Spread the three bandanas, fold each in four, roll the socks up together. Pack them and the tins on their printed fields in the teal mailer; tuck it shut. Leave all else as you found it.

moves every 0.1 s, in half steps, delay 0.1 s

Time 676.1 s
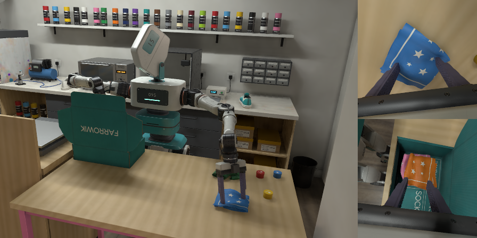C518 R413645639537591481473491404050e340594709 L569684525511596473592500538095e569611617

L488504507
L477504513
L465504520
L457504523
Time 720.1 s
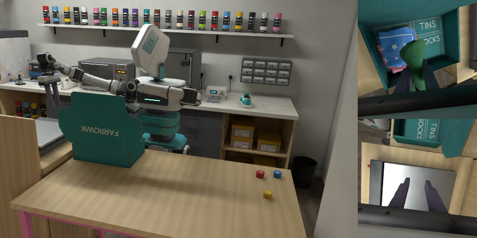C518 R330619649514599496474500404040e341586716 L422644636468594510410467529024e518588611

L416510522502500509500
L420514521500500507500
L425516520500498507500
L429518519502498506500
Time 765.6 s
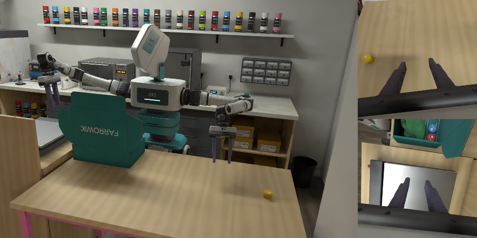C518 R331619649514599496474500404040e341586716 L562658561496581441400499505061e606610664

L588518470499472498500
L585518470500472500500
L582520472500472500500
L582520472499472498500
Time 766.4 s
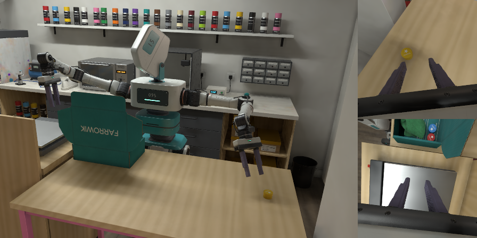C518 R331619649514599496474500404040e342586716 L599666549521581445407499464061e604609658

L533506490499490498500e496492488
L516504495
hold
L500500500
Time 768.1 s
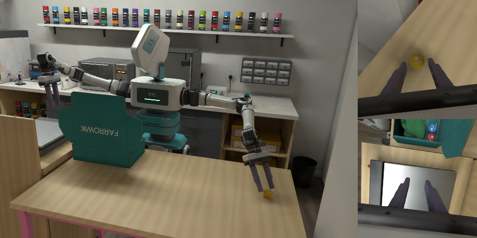C518 R331619649514599496474500404040e341586716 L611680540526581448411500455058e600609648

L506516491
L505510494
L502504496
hold
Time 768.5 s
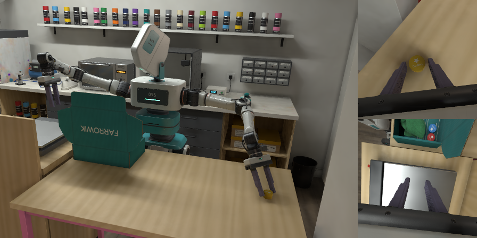C518 R331619649514599496474500404040e341586716 L612683538526581447411500455058e598610646

hold
L500500500500500500489
hold
hold
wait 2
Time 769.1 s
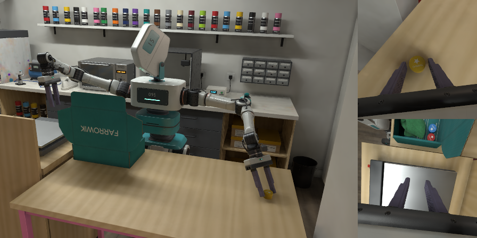C518 R330619649514599496474500404040e341586716 L612684537526581447411500455052e598610645

hold
L500500500500500500491
hold
hold
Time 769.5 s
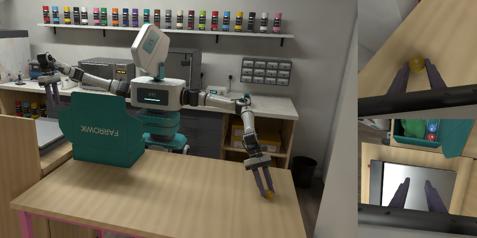C518 R330619649514599496474500404040e341586716 L612684537526581447411500455041e598610645

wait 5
L500494500
L498484501
L498474501
L497466500
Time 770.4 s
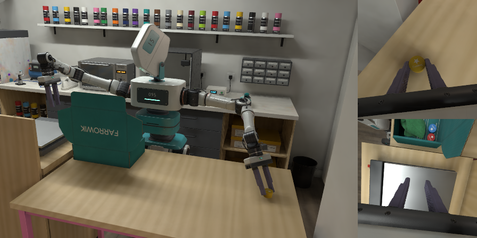C518 R331619649514599496474500404040e341586716 L611681538526581447411500455041e598609646

L490460503502504499500
L478460507502506499500
L461462515500510500500
L445464520498514501500
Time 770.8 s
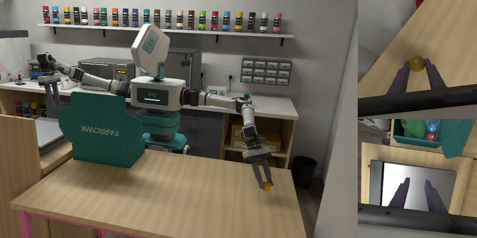C518 R331619649514599496474500404040e341586716 L608673539525581447409501458041e599608648

L430468523500516500500
L419472529501518502500
L413472531501522502500
L410472534500522500500
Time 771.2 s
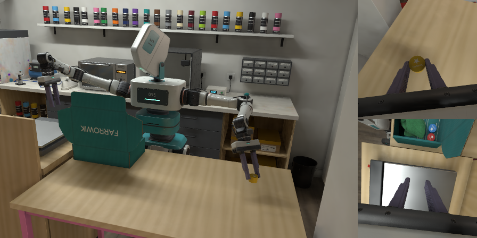C518 R330619649514599496474500404040e341586716 L592666545518581444405500470041e602608653

L410472534500522500500
L410472531501522502500
L412474532501522502500
L413476534501522502500
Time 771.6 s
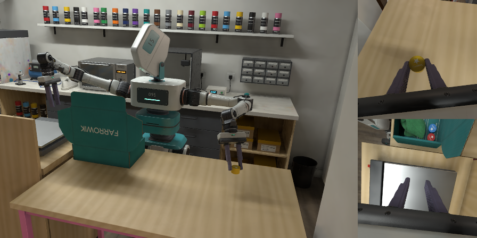C518 R331619649514599496474500404040e341586716 L572660552508581442401500487041e603608657

L411480535501524502500
L408482538500528500500
L408486540500530500500
L412488542503530500500
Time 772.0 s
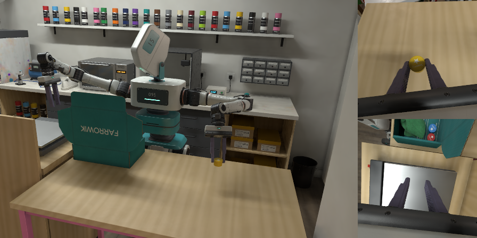C518 R331619649514599496474500404040e341586716 L552655560497581441400500506041e603608657

L413488541501530502500
L410490541500530500500
L410490544500532500500
Re500502500 L410490544501532502500e490488480
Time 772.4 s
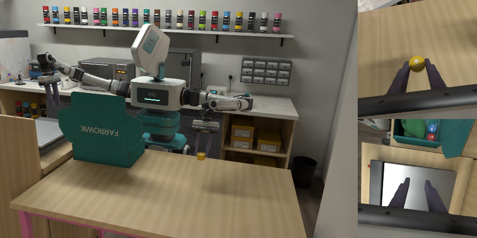C518 R331619649514599496474500404040e341586716 L532653570484581444404501529041e602607654

L410490544501532502500e489484476
L413488544500532500500
L411492548501532502500
L411492548501530502500
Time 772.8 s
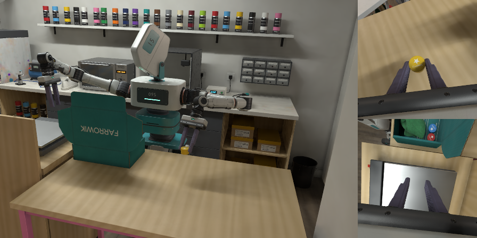C518 R330619649514599496474500404040e341586716 L513650580470581450414500551041e600604649

L409492549500530500500
L409492552500532500500e470476457
L407492556501532502500e466476456
L405492557501530502500e455480448
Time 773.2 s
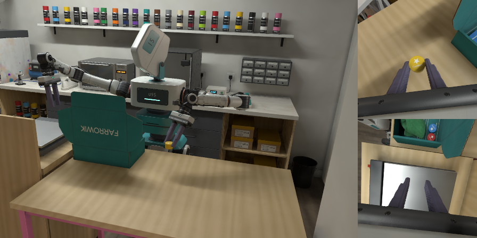C518 R330619649514599496474500404040e341586716 L493649591459581458429500570041e594601639

L407496556500530500500e449480446
L409496552498528501500e443480448
L408496548500522503500e434480447
L408500540501516502500e420478445
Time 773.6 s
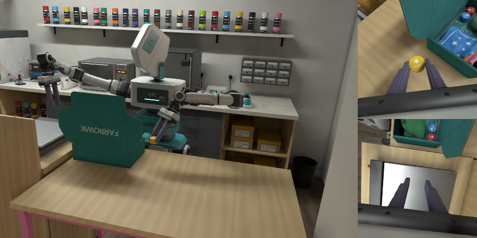C518 R330619649514599496474500404040e341586716 L472648603451581468445500584041e582596628

L404502536501512502500
L402504533501510502500
L403506531500508500500
L406506529498506501500e397488468
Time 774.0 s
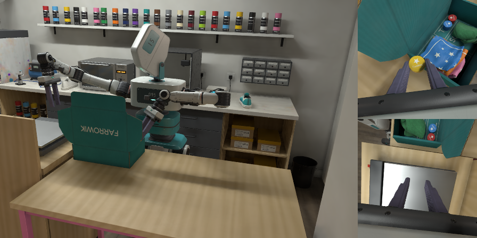C518 R330619649514599496474500404040e341586716 L451648611449581473453500588041e562592616

L405506527500506503500e402488477
L408506528501506502500
L409508526500506500500
L410510524498506501500
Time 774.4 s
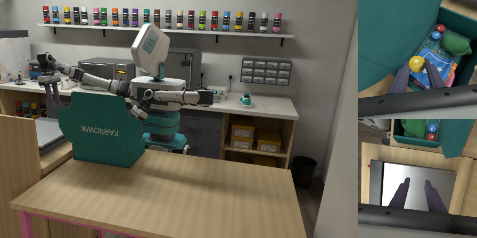C518 R331619649514599496474500404040e341586716 L430650617448582475457500590041e539589610

L413518518500506503500
L417524510500506503500
L428532502e435514507
L438538497500504500500e443518508
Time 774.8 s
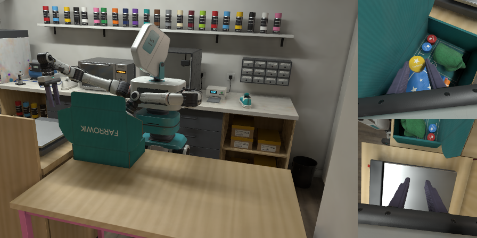C518 R331619649514599496474500404040e341586716 L411655621446581477460499592041e519592610

L447540493500504500500
L457542493498504501500
L470540493
L480542493
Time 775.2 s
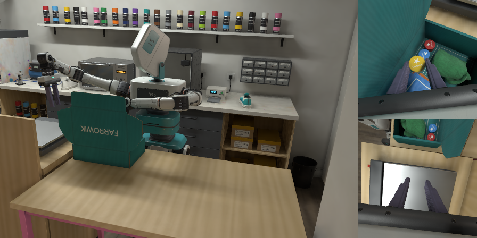C518 R330619649514599496474500404040e341586716 L400664620446581478463500593041e508597612

L486538495501500502500
L492532496
L495522496
L496514498
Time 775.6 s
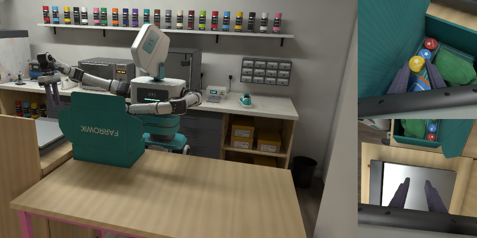C518 R330619649514599496474500404040e341586716 L397672619445581479463499593041e505603612

L499508498
hold
hold
L501506502
L500512500
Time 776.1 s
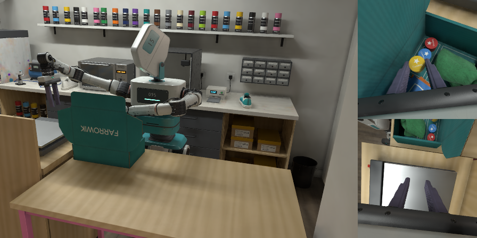C518 R331619649514599496474500404040e341586716 L397673619445581479463499593041e505604612

L500520500
L500524500
L500526500
L500524500
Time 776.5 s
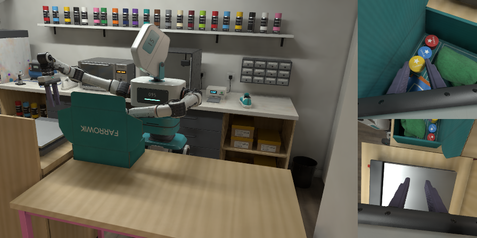C518 R330619649514599496474500404040e341586716 L397677619445581479463500593041e504607612

L500520500499500498500
L500516500
L500512500
L500508500e500498500
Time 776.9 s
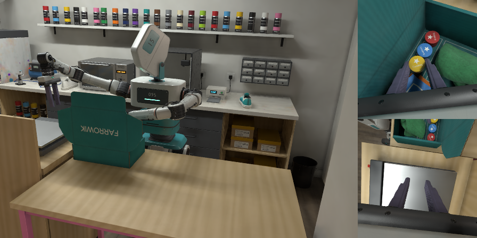C518 R330619649514599496474500404040e341586716 L397682619446581478463500593041e503609612

hold
hold
hold
L500500500500500500510
L500500500500500500508
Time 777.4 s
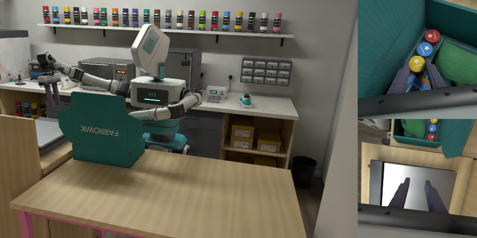C518 R330619649514599496474500404040e341586716 L397683619446581478463500593041e503609612

hold
hold
hold
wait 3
L503496500
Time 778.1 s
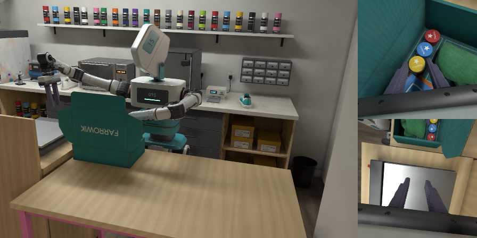C518 R331619649514599496474500404040e341586716 L397683619446581478463500593049e503609612

L503488500
L503480500
R502498499 L506476501
R502498499501502502500 L508468504
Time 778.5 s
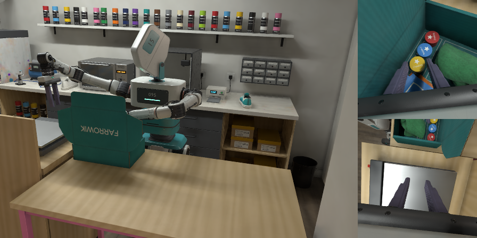C518 R331619649514599496474500404040e341586716 L397680619446581478463500593049e504608612

R502498499 L509460506500500503500
R503496498 L512456506
R505494496 L518450507500502500500
R505494496 L524446509500504497500
